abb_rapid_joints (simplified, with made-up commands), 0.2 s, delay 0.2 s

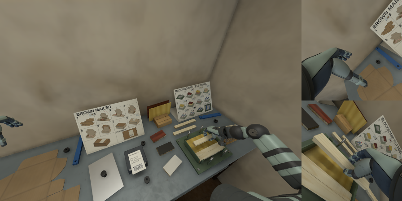R joints 127 117 62 105 62 6 -104, 346 -529 121, 1 1 -100, 100 0 1, 19, tips 12 23 104, 19 55 105, 6 55 105, -8 36 47. L joints 145 48 35 77 52 -20 -60, 582 404 358, 0 0 -100, -100 0 0, 81, tips 13 10 103, 18 -89 104, 3 -89 105, -11 -90 102. Torso joints 820. Base. Head -22 37. Camera 134 -34 717, 74 -30 -60, -38 -93 0
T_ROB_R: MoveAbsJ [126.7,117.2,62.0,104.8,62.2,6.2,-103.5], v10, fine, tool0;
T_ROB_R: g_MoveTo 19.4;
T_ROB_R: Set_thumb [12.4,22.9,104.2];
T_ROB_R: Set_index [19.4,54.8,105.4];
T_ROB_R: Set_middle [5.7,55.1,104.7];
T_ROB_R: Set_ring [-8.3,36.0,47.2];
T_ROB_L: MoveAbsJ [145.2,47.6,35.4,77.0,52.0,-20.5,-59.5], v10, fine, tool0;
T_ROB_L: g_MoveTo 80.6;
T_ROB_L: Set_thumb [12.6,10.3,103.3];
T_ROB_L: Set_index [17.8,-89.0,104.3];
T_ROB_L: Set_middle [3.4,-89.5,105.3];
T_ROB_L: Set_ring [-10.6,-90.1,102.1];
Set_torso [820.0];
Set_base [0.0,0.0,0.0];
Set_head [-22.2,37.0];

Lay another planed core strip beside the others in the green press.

T_ROB_R: MoveAbsJ [127.2,117.4,52.3,102.1,52.8,6.8,-107.1], v200, fine, tool0;
T_ROB_R: g_MoveTo 4.8;
T_ROB_R: Set_thumb [14.4,43.9,96.8];
T_ROB_R: Set_index [18.0,43.9,101.4];
T_ROB_R: Set_middle [5.1,45.3,100.8];
T_ROB_R: Set_ring [-8.3,36.1,47.2];
Set_base [-0.1,0.2,0.0];
